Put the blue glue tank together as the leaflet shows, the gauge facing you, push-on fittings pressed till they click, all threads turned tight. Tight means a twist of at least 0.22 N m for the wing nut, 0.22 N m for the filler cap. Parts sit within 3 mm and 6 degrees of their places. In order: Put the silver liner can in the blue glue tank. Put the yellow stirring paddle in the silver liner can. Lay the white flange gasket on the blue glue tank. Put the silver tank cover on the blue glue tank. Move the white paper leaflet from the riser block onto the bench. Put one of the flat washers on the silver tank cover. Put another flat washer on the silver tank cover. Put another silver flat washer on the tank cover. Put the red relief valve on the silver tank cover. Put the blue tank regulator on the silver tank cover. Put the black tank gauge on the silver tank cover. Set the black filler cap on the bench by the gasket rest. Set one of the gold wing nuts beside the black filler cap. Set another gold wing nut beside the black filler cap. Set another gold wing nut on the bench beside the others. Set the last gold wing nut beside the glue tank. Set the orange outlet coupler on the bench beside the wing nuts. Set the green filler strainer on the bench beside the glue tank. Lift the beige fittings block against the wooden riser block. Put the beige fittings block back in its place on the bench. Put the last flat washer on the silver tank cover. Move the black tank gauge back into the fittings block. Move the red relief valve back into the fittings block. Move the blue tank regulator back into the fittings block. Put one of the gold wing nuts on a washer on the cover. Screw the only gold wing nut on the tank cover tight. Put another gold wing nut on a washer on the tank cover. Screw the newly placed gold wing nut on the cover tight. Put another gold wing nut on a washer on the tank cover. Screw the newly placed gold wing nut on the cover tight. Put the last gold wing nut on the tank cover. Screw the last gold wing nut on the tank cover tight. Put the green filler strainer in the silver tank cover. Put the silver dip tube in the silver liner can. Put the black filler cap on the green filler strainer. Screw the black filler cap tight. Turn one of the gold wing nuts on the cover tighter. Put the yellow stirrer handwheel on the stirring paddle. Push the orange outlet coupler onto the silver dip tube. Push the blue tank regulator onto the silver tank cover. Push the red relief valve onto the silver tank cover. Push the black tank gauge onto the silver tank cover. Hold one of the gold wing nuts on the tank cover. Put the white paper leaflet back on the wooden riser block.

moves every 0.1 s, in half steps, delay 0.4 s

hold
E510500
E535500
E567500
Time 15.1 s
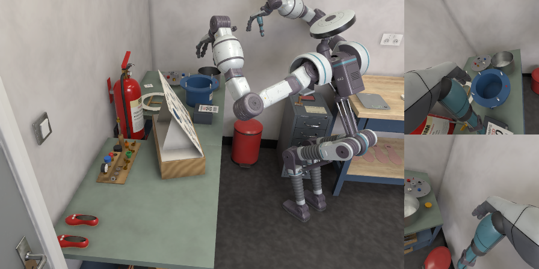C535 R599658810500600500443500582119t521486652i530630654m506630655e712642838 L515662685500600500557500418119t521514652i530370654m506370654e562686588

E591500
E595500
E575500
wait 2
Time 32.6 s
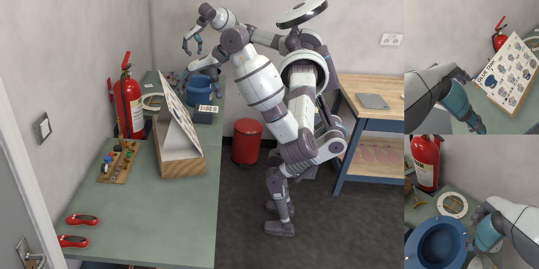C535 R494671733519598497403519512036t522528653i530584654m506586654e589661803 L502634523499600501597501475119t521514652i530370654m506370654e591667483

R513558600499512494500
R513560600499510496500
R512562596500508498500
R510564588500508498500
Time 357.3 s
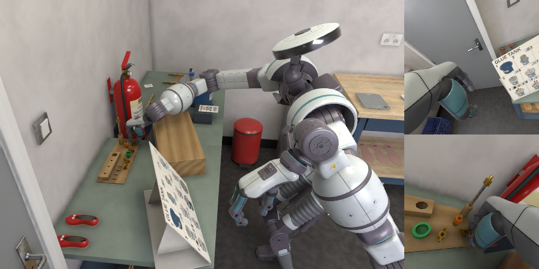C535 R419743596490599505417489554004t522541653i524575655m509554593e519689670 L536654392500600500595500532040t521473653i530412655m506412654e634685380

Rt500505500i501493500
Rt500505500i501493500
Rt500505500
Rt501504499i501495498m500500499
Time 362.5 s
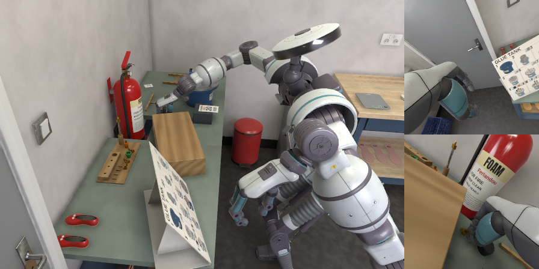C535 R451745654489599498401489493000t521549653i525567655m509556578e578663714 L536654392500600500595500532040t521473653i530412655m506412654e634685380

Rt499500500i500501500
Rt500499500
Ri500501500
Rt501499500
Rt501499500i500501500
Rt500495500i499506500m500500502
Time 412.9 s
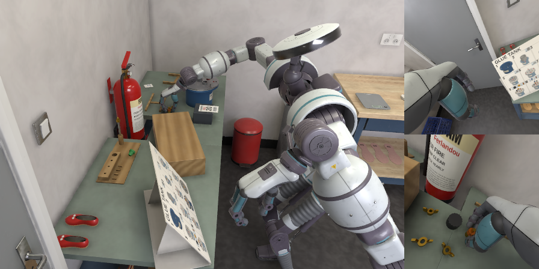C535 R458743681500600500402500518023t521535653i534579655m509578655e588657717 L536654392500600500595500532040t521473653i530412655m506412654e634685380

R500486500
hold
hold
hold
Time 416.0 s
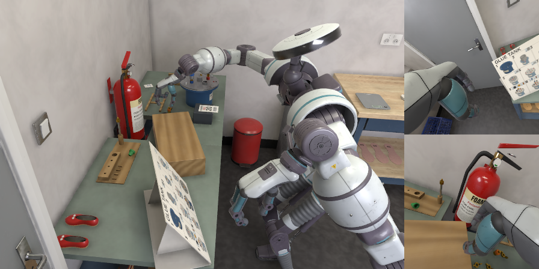C535 R456707632496599484404500527030t521523653i522593655m508554593e569667711 L536654392500600500595500532040t521473653i530412655m506412654e634685380

R445494405487506505500i500502500
R439508410487506505500m500500502
R435522415489506504500i500502500
R430540427491506505500
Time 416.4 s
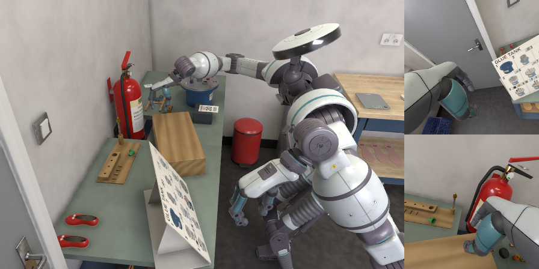C535 R450702611492597475405500532026t521525653i522589655m508554592e552677702 L536654392500600500595500532040t521473653i530412655m506412654e634685380

R431556437491506505500e455542443
R440576453491506505500e473542455
R447588465491504505500e487546464
R463598479494504506500e503548476
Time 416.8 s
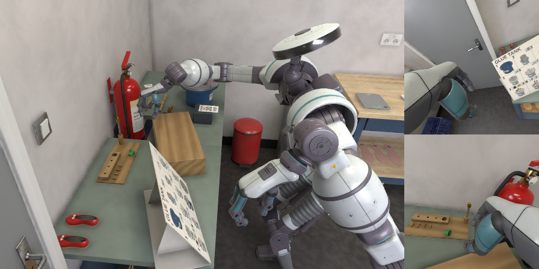C535 R437702591488594467407501536027t521526653i522590655m509554593e536686688 L536654392500600500595500532040t521473653i530412655m506412654e634685380

R475596488496504505500
R489580497
R496558500496502502500
R499528503
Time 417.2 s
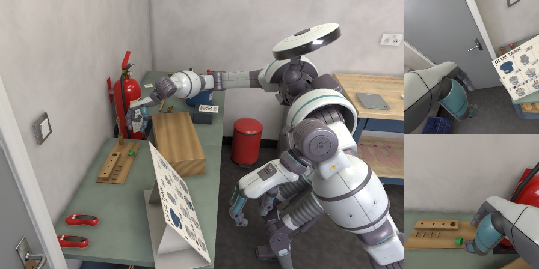C535 R424716580485591462408501539027t521526653i522590655m509554593e529695678 L536654392500600500595500532040t521473653i530412655m506412654e634685380

R501512502
hold
hold
R499520494
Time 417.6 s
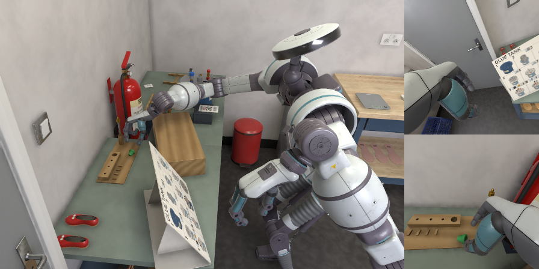C535 R421731578483590461409500541027t521526653i522590655m509554593e531702675 L535654392500600500595500532040t521473653i530412655m506412654e634685380

R498538488503500501500
R497542486
R494530489e497508490
R496524489
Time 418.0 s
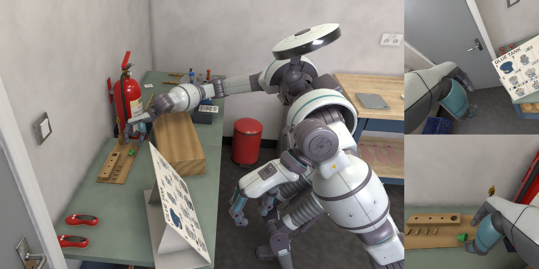C535 R421734578482590460409500541027t521526653i522590655m509554593e531703675 L536654392500600500595500532040t521473653i530412655m506412654e634685380

R497520490
R499516494
hold
hold
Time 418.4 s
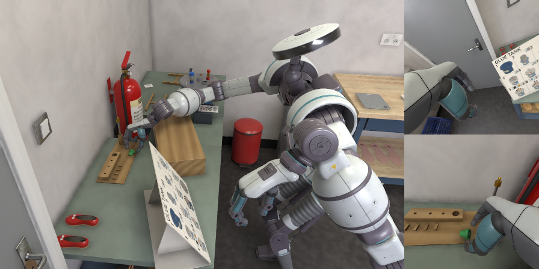C535 R420741576482590461409500541027t521526653i522590655m509554593e531706673 L535654392500600500595500532040t521473653i530412655m506412654e634685380

hold
Rt500504500i500496500
Rt500505500i500495500
Rt500505500i500495500
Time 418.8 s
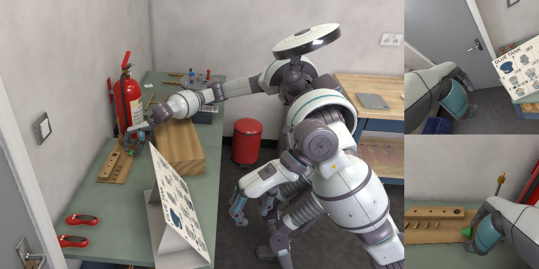C535 R419743575482590461409499541027t521526653i522590655m509554593e531708671 L536654392500600500595500532040t521473653i530412655m506412654e634685380

Rt500504500i500495500
Rt500504500i501495500
Ri501495500
Rt500504500i501495500
Rt500504500i500495500
Rt500499500i500499500
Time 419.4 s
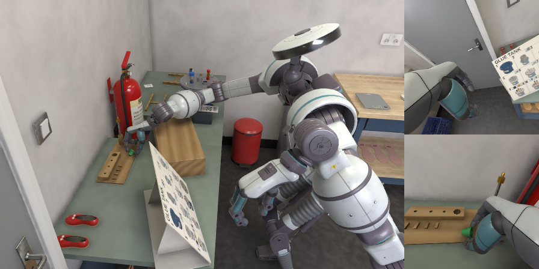C535 R419743575482590461409499541019t521531653i522585655m509554593e531708672 L536654392500600500595500532040t521473653i530412655m506412654e634685380

Rt500503499i500496499m500500499
Rt500507498i501493498m500499496
Rt501508498i501492498
Rt501509498i501492498m500500496
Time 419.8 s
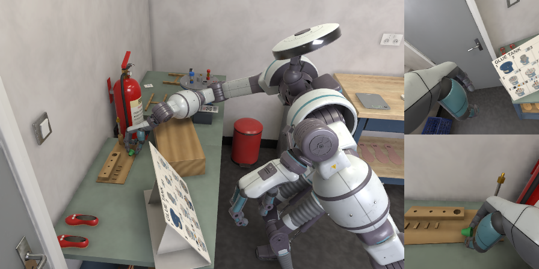C535 R419743575482590461409499541013t521534653i523580655m508554593e531708672 L536654392500600500595500532040t521473653i530412655m506412654e634685380

Rm500500496
Rm500500496
Rm500500496
hold
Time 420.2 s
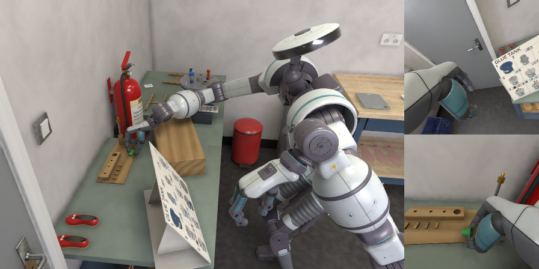C535 R419743575482590461409499541012t521534653i523579655m509554590e531708672 L536654392500600500595500532040t521473653i530412655m506412654e634685380

R501484502m500500496
R503456505504498498500
R510434515505498497500i501492498m500500496
R522428524509498495500e496456525
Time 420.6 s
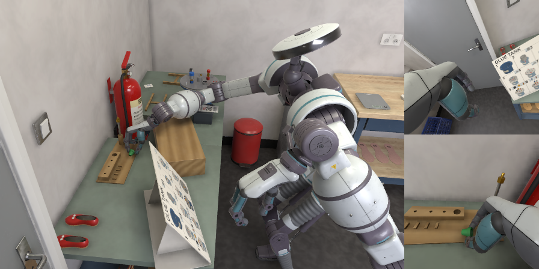C535 R419743575482590461409499541012t521535653i523579655m509554585e531708672 L536654392500600500595500532040t521473653i530412655m506412654e634685380

R534432534511496494500
R540434540511496494500m500502498
R544444547512496493500
R548446549515496494500
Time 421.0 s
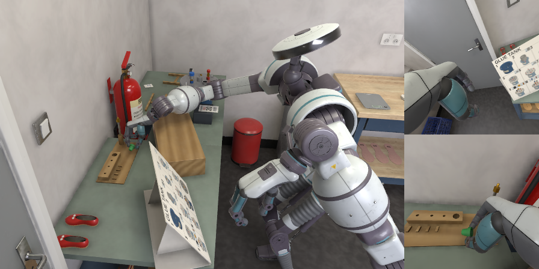C535 R421735577483591463409500540012t521535653i523579655m509554581e530704673 L535654392500600500595500532040t521473653i530412655m506412654e634685380

R550452550517494493500
R550456550517494493500
R551462554518494492500e521454539
R553464555522492490500
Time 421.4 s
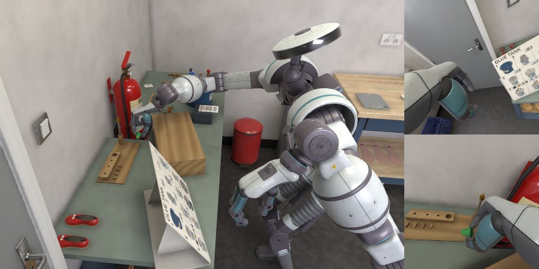C535 R429722586487595470408499538013t521535653i523579655m509556579e532696680 L536654392500600500595500532040t521473653i530412655m506412654e634685380

R552468558524492489500
R552472558524492489500
R552478558525492488500
R552482561526492490500
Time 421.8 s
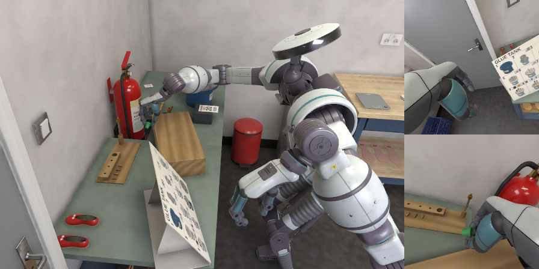C535 R439714595491598480406499535013t521535653i523579655m509556579e536688688 L536654392500600500595500532040t521473653i530412655m506412654e634685380

R550486562529492491500
R551490563529492491500e532464528
R550494566531490490500
R547498568531490490500
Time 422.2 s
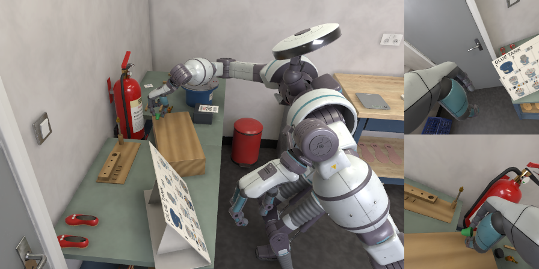C535 R451708609499600499404500529013t521535653i523579655m509556579e542680695 L536654392500600500595500532040t521473653i530412655m506412654e634685380

R544504567530492493500
R542508568530492493500
R541512571528492493500
R538516573527492494500
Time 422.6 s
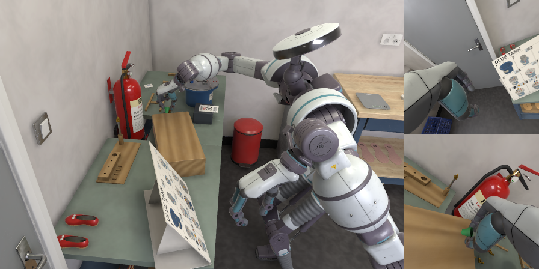C535 R461706622503599517403499524013t521535653i523579655m509556579e549673701 L536654392500600500595500532040t521473653i530412655m506412654e634685380

R533522573527492494500
R529526573525492495500
R524530573523494496500
R522534573521494497500
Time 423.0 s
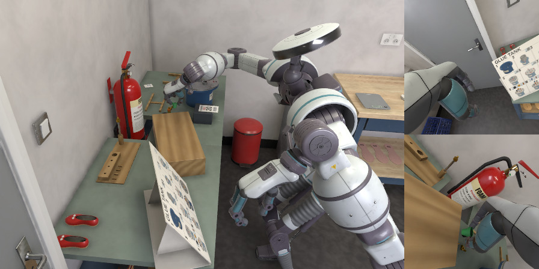C535 R469707637506593537402500517013t521535653i523579655m509556579e558669706 L536654392500600500595500532040t521473653i530412655m506412654e634685380

R517540573520494498500
R513542573517494498500
R509546570515496498500
R505552568515496498500
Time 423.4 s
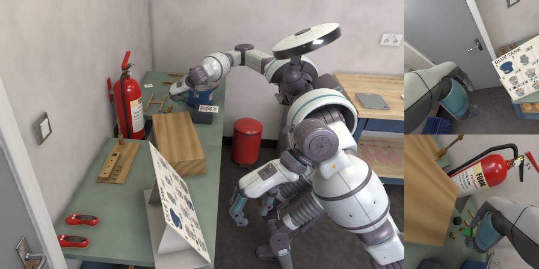C535 R476713654507583555401500512013t521535653i523579655m509556579e569665712 L536654392500600500595500532040t521473653i530412655m506412654e634685380

R501558564513496499500
R496562559512496500500
R494562547509496500500
R496560530507496501500
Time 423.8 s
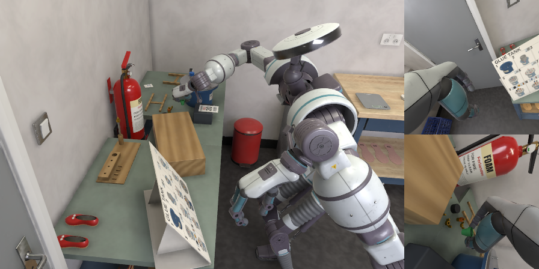C535 R479721669506576564400500508013t521535653i523579655m509556579e579661715 L536654392500600500595500532040t521473653i530412655m506412654e634685380

R496552514504498500500
R499540503
R500526500
hold
